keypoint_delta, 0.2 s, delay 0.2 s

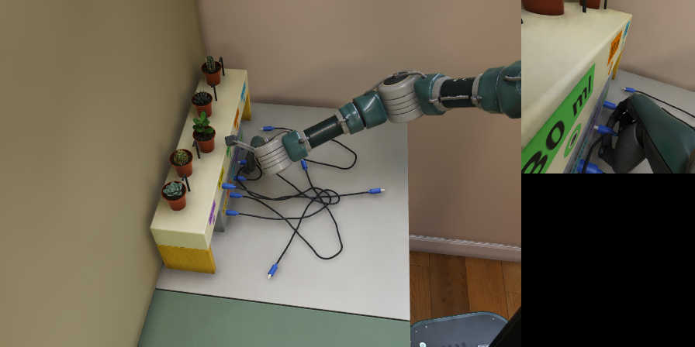R -98 1103 893, -42 90 7, 19 1 98, 2, tips 18 34 106, 18 57 108, 7 45 63, -10 43 56, -22 42 51. Base. Camera 1134, -4 79 61, 100 5 0

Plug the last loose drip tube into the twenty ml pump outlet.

R498500500501500504499500495t501509495i502490494m500499500r500500500l501499500 B500500500
